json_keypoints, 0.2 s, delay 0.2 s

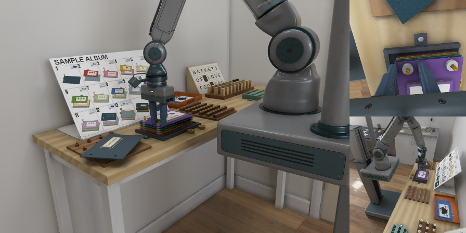R 433 139 53, 1 0 -100, 100 -9 1, 35. Base. Camera -169 797 338, 60 -74 -29, -78 -62 -4
{"arm": {"points": [432.3, 139.3, 173.5, 406.0, 141.5, 53.3, 460.4, 136.7, 53.7]}, "base": [0.0, 0.0, 0.000]}

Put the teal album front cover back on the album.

{"arm": {"points": [428.9, 142.5, 195.3, 405.7, 143.8, 74.5, 460.1, 139.0, 76.3]}}
